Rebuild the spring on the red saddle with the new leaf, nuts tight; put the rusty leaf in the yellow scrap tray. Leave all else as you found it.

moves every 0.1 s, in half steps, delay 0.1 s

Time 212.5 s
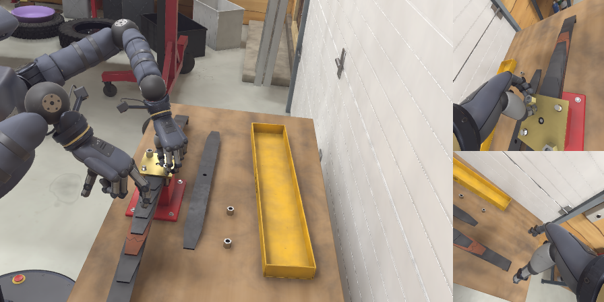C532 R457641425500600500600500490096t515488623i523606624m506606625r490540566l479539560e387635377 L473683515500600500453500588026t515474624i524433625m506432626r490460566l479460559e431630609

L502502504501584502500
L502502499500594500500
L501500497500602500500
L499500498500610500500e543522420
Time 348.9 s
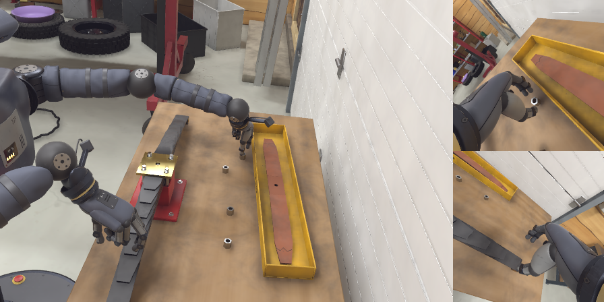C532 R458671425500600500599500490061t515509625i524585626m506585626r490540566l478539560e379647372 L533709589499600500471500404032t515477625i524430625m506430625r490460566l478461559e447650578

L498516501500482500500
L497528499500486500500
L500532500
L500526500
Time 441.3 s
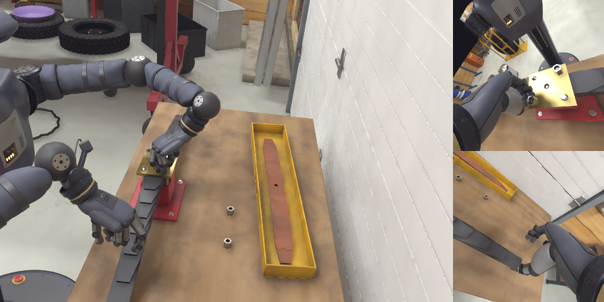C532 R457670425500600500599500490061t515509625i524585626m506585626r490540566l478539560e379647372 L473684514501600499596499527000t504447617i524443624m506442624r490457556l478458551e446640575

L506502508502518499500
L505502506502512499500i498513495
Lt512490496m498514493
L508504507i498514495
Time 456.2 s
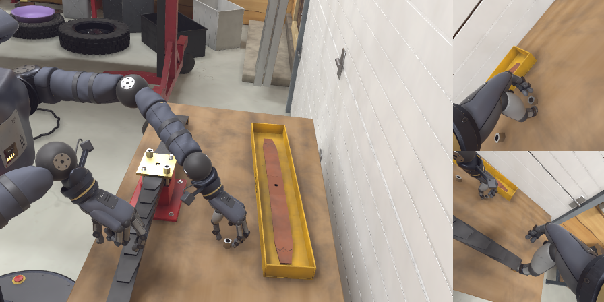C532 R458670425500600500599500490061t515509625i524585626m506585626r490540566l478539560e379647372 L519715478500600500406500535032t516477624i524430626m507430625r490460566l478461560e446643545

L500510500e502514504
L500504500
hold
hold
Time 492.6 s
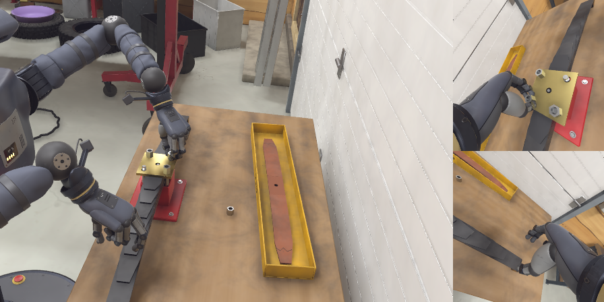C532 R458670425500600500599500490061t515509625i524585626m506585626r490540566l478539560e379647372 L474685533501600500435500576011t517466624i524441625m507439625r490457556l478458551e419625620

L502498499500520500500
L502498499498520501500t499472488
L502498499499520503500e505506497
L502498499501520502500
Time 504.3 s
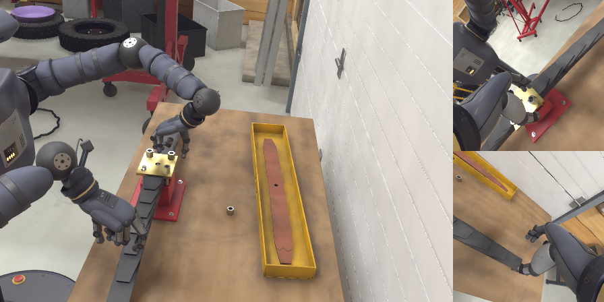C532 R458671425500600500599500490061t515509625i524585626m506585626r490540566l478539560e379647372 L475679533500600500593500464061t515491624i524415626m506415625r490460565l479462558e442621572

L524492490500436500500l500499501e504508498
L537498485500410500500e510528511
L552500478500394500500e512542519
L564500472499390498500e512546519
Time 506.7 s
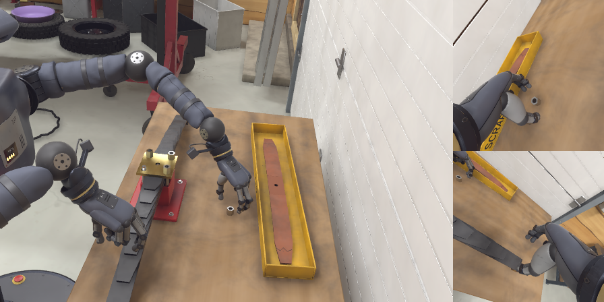C532 R458671425500600500599500490061t515509625i524585626m506585626r490540566l478539560e379647372 L521710513500600500424500565056t515489624i524418626m506418626r490460566l479461560e445636577

L499516498t500499500i500501500m500501500
L500518500t500492499i500504499m500504499r500499499l500500499
L500520500t500499500i500504500m500504500r500499500l501500500
L500516500t500496500m500505500l500500501e503522505
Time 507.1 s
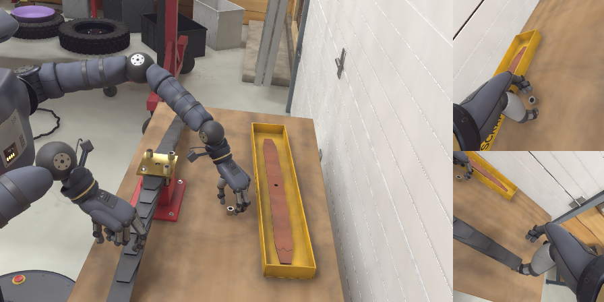C532 R458671425500600500599500490061t515509625i524585626m506585626r490540566l478539560e379647372 L521713512500600500424500565038t515479624i524426625m506426625r490460565l479461559e446638577

L500510500t500495499i500503499m500503499l500500501
L501506502t501481495i499509498m500508497r500500498l500500498
L501504502t500496500i500503500m500502500r500501500l500500499
Lt501491498i499506499m500505499r500500498l500500498
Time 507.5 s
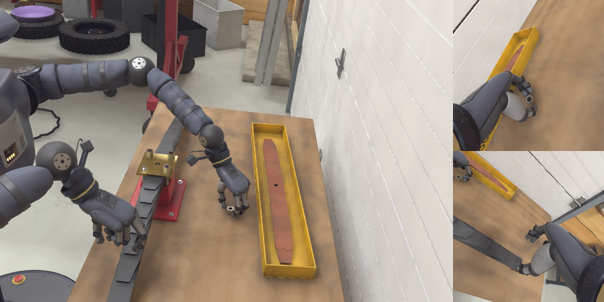C532 R458671425500600500599500490061t515509625i524585626m506585626r490540566l478539560e379647372 L521716513500600500424500565019t516468622i523434624m506434623r490459565l479461559e446641577

L498502501t499511503i501495501m500495502r500500501l500500501
Lt500509502r500500501
hold
Lt500503500
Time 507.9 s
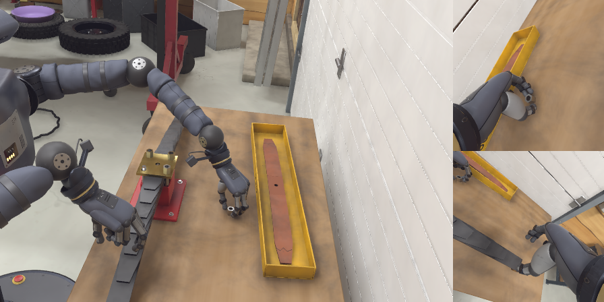C532 R458671425500600500599500490061t515509625i524585626m506585626r490540566l478539560e379647372 L521716513500600500424500565031t515476625i524430625m506430625r490460566l479461559e446641578

hold
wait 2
L500500500t500495500i500505500m500506500
hold
Lt500495500i500505500m500506500
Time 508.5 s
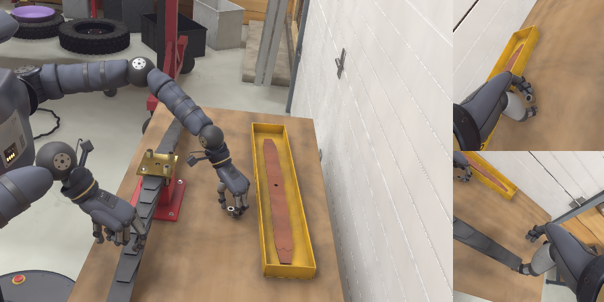C532 R458671425500600500599500490061t515509625i524585626m506585626r490540566l478539560e379647372 L521716513500600500424500565025t515473624i524433625m506434626r490460566l479461559e446641578

Lt500496500i500505500m500506500
Lt500496500i500505500m500506500
Li500505500m500506499
Lt500501500i500505500m500501499
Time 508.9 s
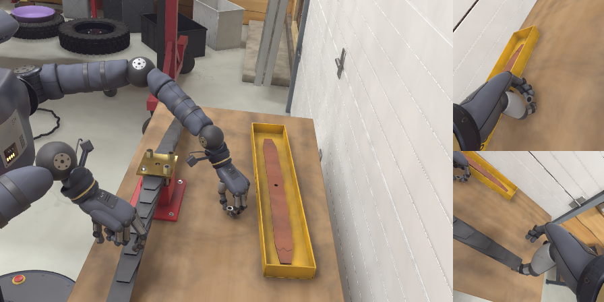C532 R458671425500600500599500490061t515509625i524585626m506585626r490540566l478539560e379647372 L521716513500600500424500565016t515470624i524439625m506439626r490460566l479461559e446641578

Li500505500
Li499506500
Lt500492498i499502499m500504499
Lt501485496i499503498m500506498r500500497l500500497
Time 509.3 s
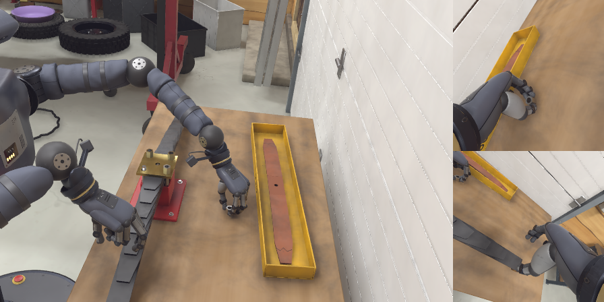C532 R458671425500600500599500490061t515509625i524585626m506585626r490540566l478539560e379647372 L521716513500600500424500565014t515471624i524444626m506440625r490460566l479461559e446641578

Lt501490498i500500499m500504499l501500497
L500494500t500490498i499502499m500505498r500500497
L500484500t500490497i499503499m499507497r500500497l501499498
L496466500500492500500t500489497i499504499m499508497l501500498
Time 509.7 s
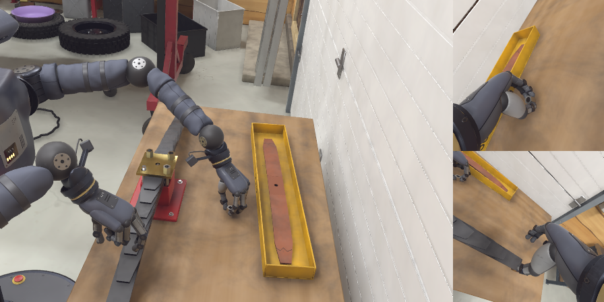C532 R458671425500600500599500490061t515509625i524585626m506585626r490540566l478539560e379647372 L521715513500600500424500565012t516468624i523443625m506440625r490460562l479461556e446640578

L487446500500476500500t500487496i499505498m499509496r500500497l500500498e489452510
L476436501500460500500r500500497l500500498e485438510
L467438501500448500500t500486496i499505498m500509496l500500498e480428501
L463446503500442500500t500484495i499506498m500510496r500499498l500499498e481440498
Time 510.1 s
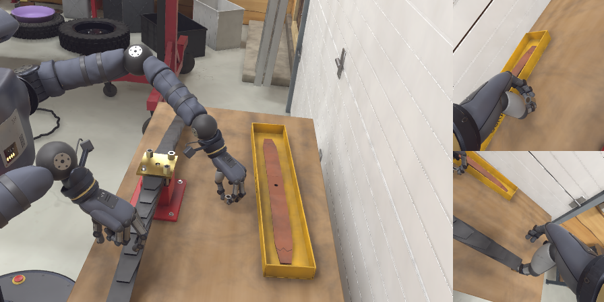C532 R458671425500600500599500490061t515509625i524585626m506585626r490540566l478539560e379647372 L516703513500600500410500543011t516468624i523443625m506440625r491460559l479460553e443628579

L461446502500438500500t500483494m500511495l500499498e487460500
L444436504501424502500r499499498e486464498
L421424504499408503500r499499499l500499499e481444476
L405418503500398500500e474428453
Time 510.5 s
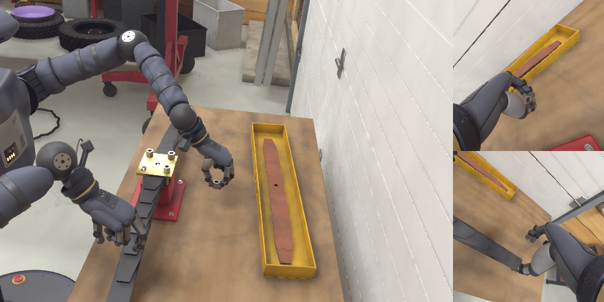C532 R458671425500600500599500490061t515509625i524585626m506585626r490540566l478539560e379647372 L505690514500600500401500490010t516467624i524443625m506440625r490459557l479459551e439618578

L396420503500392500500e476436443
L392442503501390502500r500498499e487466444
L393466505500388504500e493482443
L395486506500388504500e492482439
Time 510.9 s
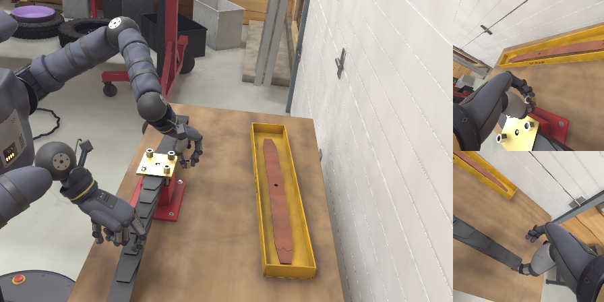C532 R458671425500600500599500490061t515509625i524585626m506585626r490540566l478539560e379647372 L483677515501600499438500422010t516467624i524443625m506440625r490457556l478459551e435608567

L397494505500390504500e491484446
L403500504500390504500e494494458
L417502504500392504500e488486463
L438510502500410504500t499484495m499512495e460454444
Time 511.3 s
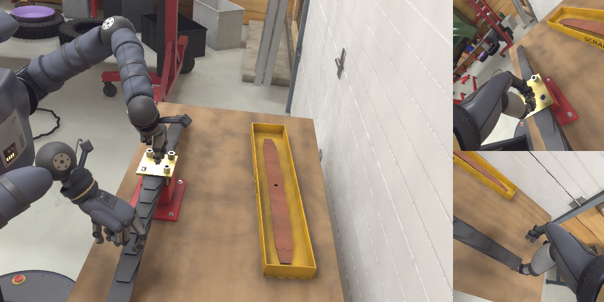C532 R458671425500600500599500490061t515509625i524585626m506585626r490540566l478539560e379647372 L463676516501600500512500401010t516467624i524443625m506440625r490457556l478459551e433604558

L457520499500432504500e441440422
L476518497499458503500e453460439
L492510497498482501500e481486471
hold
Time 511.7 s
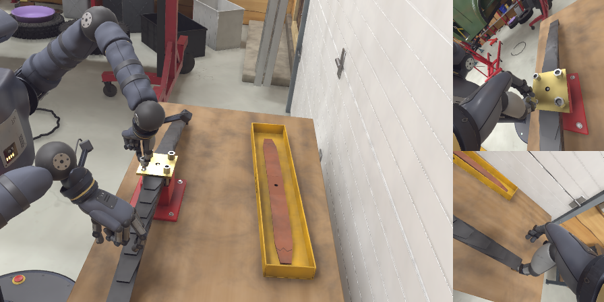C532 R457671425500600500599500490061t515509625i524585626m506585626r490540566l478539560e379647372 L457679516500600501544500410010t515468624i523444625m506440625r490457556l478459551e424596547

hold
L500502500
hold
hold
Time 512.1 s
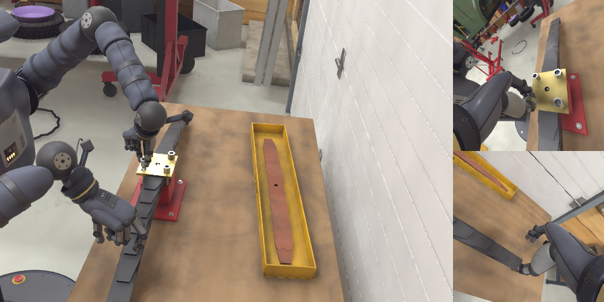C532 R458671425500600500599500490061t515509625i524585626m506585626r490540566l478539560e379647372 L458680516500600500544500410010t515468624i523444625m506440625r490457556l478459551e424596547

Lt499483494i499504498m500512494
L499500503
L497502504
L496504502
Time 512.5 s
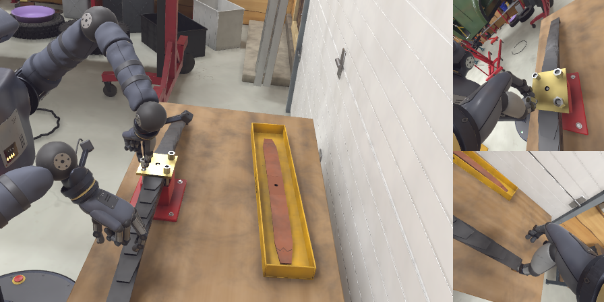C532 R458671425500600500599500490061t515509625i524585626m506585626r490540566l478539560e379647372 L458680516500600500544500410010t515468624i523444624m507440625r490457556l478459551e424596547

L498506501
L498510501
L501510502e499502494
L500510500e498502492
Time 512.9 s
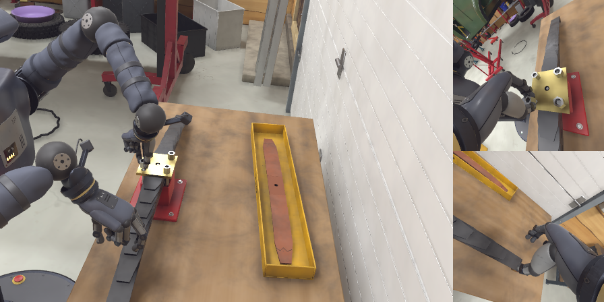C532 R458671425500600500599500490061t515509625i524585626m506585626r490540566l478539560e379647372 L457682517500600500544500410010t515468624i523444624m507440625r490457556l478459551e425597546

L499508498e500502496
L497506499e501502497
hold
Li500504499m498513494
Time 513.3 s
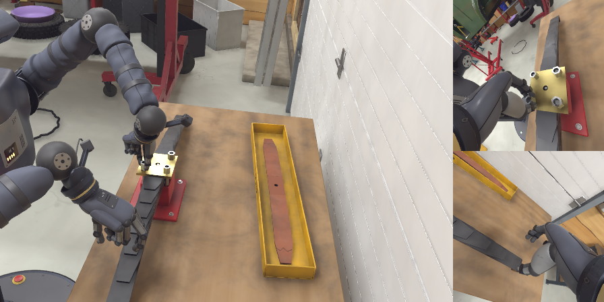C532 R458671425500600500599500490061t515509625i524585626m506585626r490540566l478539560e379647372 L458683517500600500544500410011t516468624i523443624m507440625r490457556l478459551e424597546

hold
L497502499
L497502499500504500500
L497502499500514500500e505502511
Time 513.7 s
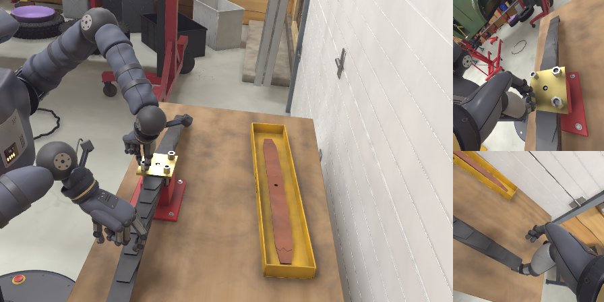C532 R458671425500600500599500490061t515509625i524585626m506585626r490540566l478539560e379647372 L458683517500600500543500410010t516467624i524444624m505441625r490457556l478459551e424597546

L497502499500528500500e514508524
L497502499499548503500e516508532
R500500500 L497502499499570503500t497484494i499503499e508500534
L497502499500594500500e506496546
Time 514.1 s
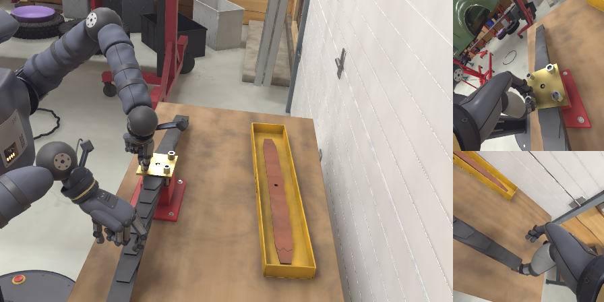C532 R458671425500600500600500490061t515509625i524585626m506585626r490540566l478539560e379647372 L458683517499600500511500401010t517467624i524444624m505441625r490457556l478459551e427597552

L496502497500612500500e511504566
L496502497500620500500e520520588
L497502499500622500500
L496502500499622498500t496484495
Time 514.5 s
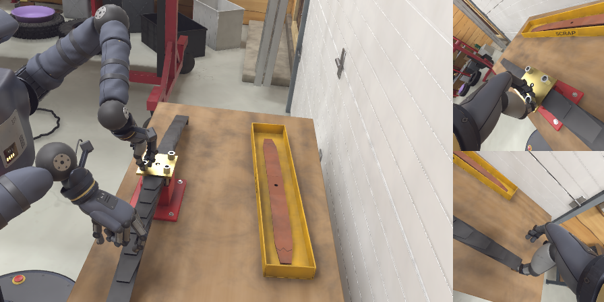C532 R458671425500600500599500490061t515509625i524585626m506585626r490540566l478539560e379647372 L458683516499600500434500425010t517467624i524444625m505441624r490457556l478459551e429600568

L496502500499620498500
L496502500500620500500
L496502500500620500500e484536623
L496502502500616500500
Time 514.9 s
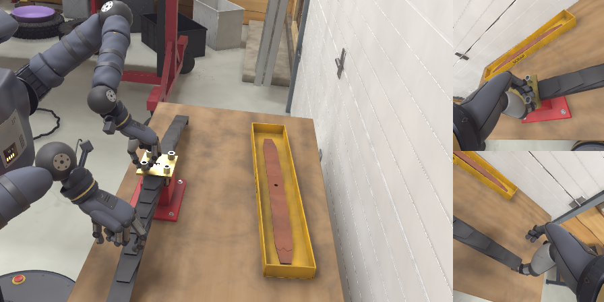C532 R458671425500600500600500490061t515509625i524585626m506585626r490540566l478539560e379647372 L457683516500600500400500502010t516467624i524444625m505441625r490457556l478459551e427604591

L495502503500608500500t495484494e477550606
L496502502500596500500
L497502504498586501500
L499502503498580501500
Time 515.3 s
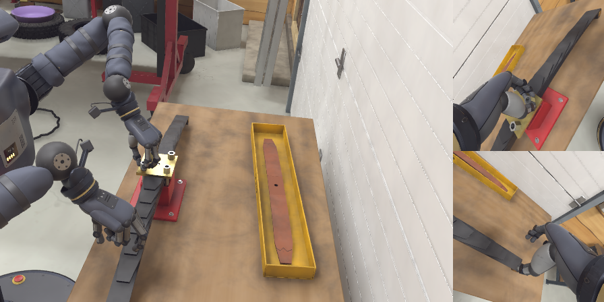C532 R458671425500600500599500490061t515509625i524585626m506585626r490540566l478539560e379647372 L457683516500600501425499567010t515467624i524444625m505440625r490457556l478459551e423614608

L499502503497576499500
L499502503497574499500e516584532
L501502502500576500500e529604521
L502502504500582500500e534598501
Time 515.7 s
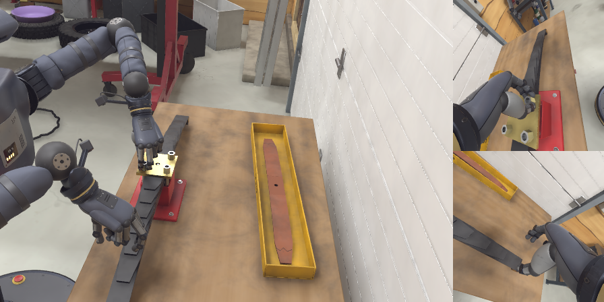C532 R458671425500600500599500490061t515509625i524585626m506585626r490540566l478539560e379647372 L456683516500600500471500596010t514467624i524444624m505440625r490457556l478459551e426629615

L502502504500590500500
L501502502501598502500
L501502502501608502500
L503502501499616503500e552528422
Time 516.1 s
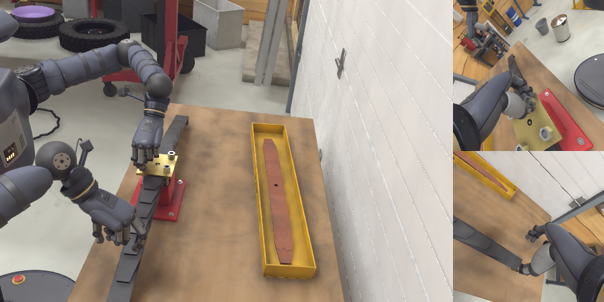C532 R458670425500600500600500490061t515509625i524585626m506585626r490540566l478539560e379647372 L456683517501600500540499592010t514467624i524444624m505441625r490457556l478459551e434641607

L503502501500620500500
L502502499500622500500t498484495i499502500m501514493e544504401
L502502499502620499500
L501502497503620501500e530482395
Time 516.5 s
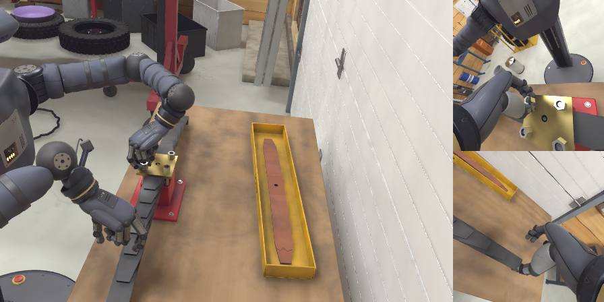C532 R458671425500600500599500490061t515509625i524585626m506585626r490540566l478539560e379647372 L457683517500600499596500528011t514468624i524445625m507441625r490457556l478459551e444644588

L501502497502620499500e516442402
L501502497502620499500m498512494e498406411
L501502497502620499500e489410420
L501502497504610498500e487434439
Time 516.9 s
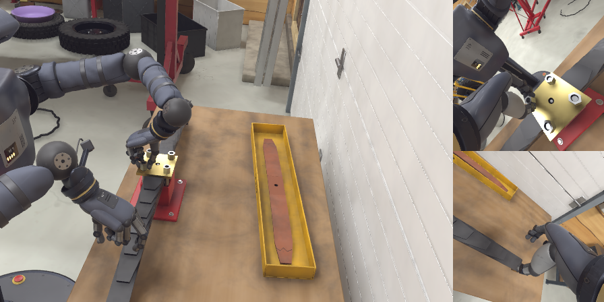C532 R458671425500600500599500490061t515509625i524585626m506585626r490540566l478539560e379647372 L457684517500600499583500445011t515468624i524444625m506441624r490457556l478459551e444629570

L499502498502588499500e489458461
L499500498502558499500
L499500498502528499500
hold
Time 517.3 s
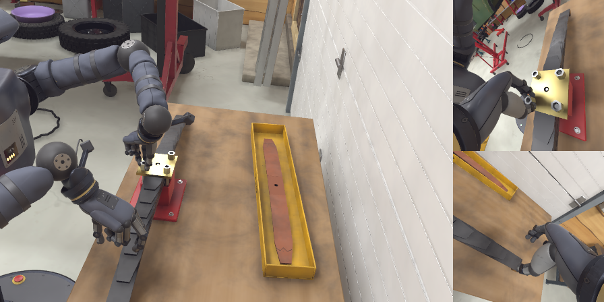C532 R458671425500600500599500490061t515509625i524585626m506585626r490540566l478539560e379647372 L458683517499600500551500414011t515468624i524444625m506441624r490457556l478459551e443623565

hold
L496502497502496499500t497485495m499511495
L496502496502490499500t499494498i500501499m500505498e499496494
L496500496500482500500t500501500i500499500m500499500
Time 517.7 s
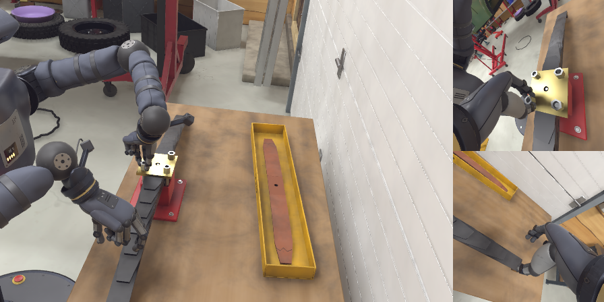C532 R458671425500600500599500490061t515509625i524585626m506585626r490540566l478539560e379647372 L458684517499600500553500415011t515468624i524444625m506441625r490457556l478459551e443623565

L496500496499472498500t500502500i500498500m500498500
L498500496501456497500t499503500i500497500m500497500
L499500498502436499500t499504500i499497500m500497500e500502513
L500500500500412500500t500505500i499492500m500495500r500502503l500501502
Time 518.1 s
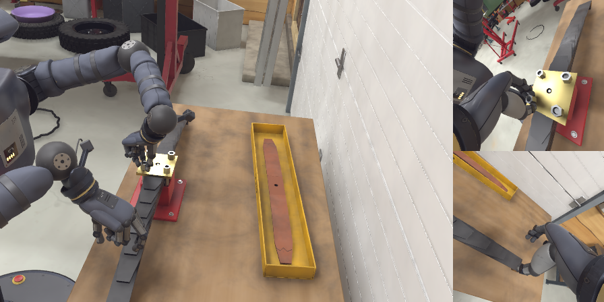C532 R458671425500600500599500490061t515509625i524585626m506585626r490540566l478539560e379647372 L457684516499600500576500436019t515472624i524438626m506437625r490457556l478459551e443624567

L501500502499392498500t500503500i499492499r500503504l500502505e495498552
L502500504500384500500t500501500r500502506l500501504
L502498504500382500500i500499500
L499498503500382500500m500499500l501500502e483524603
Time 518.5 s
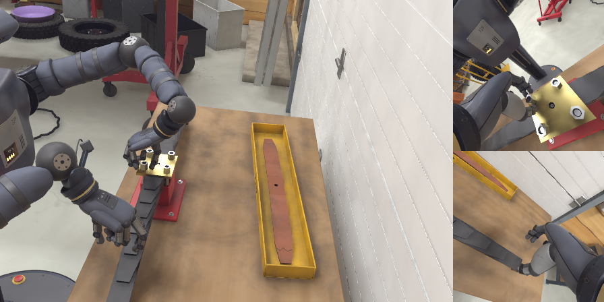C532 R458671425500600500599500490061t515509625i524585626m506585626r490540566l478539560e379647372 L457684516500600500599500511027t515474624i523431625m506433625r490460562l478460556e442625580

L499498503499382498500r500500502
L499500503499382498500r500500502l500500502
L499498503499382498500r500500502l500500502e446480597
L498498501497380499500r500500502e440462580
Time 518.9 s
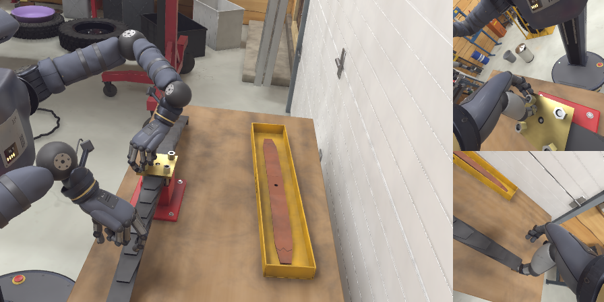C532 R458671425500600500599500490061t515509625i524585626m506585626r490540566l478539560e379647372 L457684517500600501556499583027t515474624i523432625m506432625r490460564l478460558e434625601

L498498501497382499500r500500502
L498498501499394498500l501500501e438426532
L497500499499406498500e439400495
L496500497499420498500l500501501
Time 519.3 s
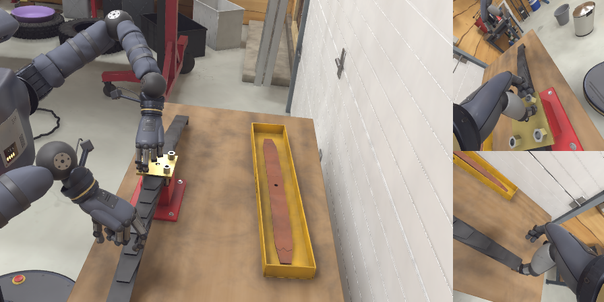C532 R458671425500600500599500490061t515509625i524585626m506585626r490540566l478539560e379647372 L457684517500600500481500598027t515474624i523432625m506432625r490460566l479460559e421610608

L497498499500438500500e448394441
L500498500500452500500
L501498502500458500500e465436444
L498500501500460500500e480464465
